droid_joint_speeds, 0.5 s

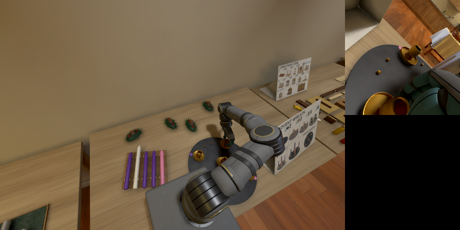R joints 85 72 59 85 111 -99 -3, 278 -333 62, 1 0 -100, -99 12 -1, 24, tips 12 21 104, 18 58 105, 3 57 105. Torso joints 596. Base. Head -22 48. Camera 13 128 767, 62 -25 -74, -37 -93 0

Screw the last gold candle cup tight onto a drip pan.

[0.33, 0.13, 0.06, -0.26, 0.80, 0.29, 1.39, 0.89, 0.002, 0.002, -0.002, 0.000, 0.000, 0.000, 0.000, 0.000, 0.000, 0.000, 0.000, 0.000, 0.000, 0.00, 0.00]
